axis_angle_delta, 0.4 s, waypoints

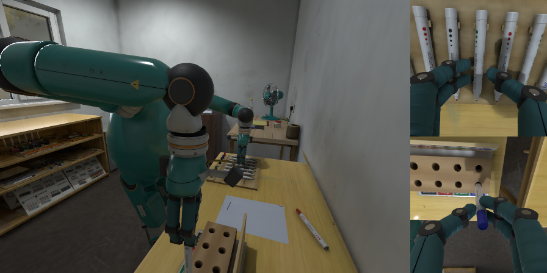R 394 -532 182, 0 -2 -100, 9 -100 2, 3, tips 0 -11 146, 12 9 147, -12 10 148. L 406 110 46, -1 1 -100, 0 100 1, 20, tips 0 19 146, 12 -18 147, -12 -18 146. Base. Camera 501 -767 428, -30 91 -28, 95 32 1

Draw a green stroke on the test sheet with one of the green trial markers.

right position: 0.1 -0.1 -1.0; gripper: 0.0; thumb: 0.0 0.5 -0.2; index: 0.0 -0.4 -0.2; middle: 0.0 -0.7 -0.3
left position: 0.4 -0.1 -2.2; rotation: -0.36 -0.93 -0.05 0.2; index: 0.0 0.1 0.0; middle: 0.0 0.1 0.0
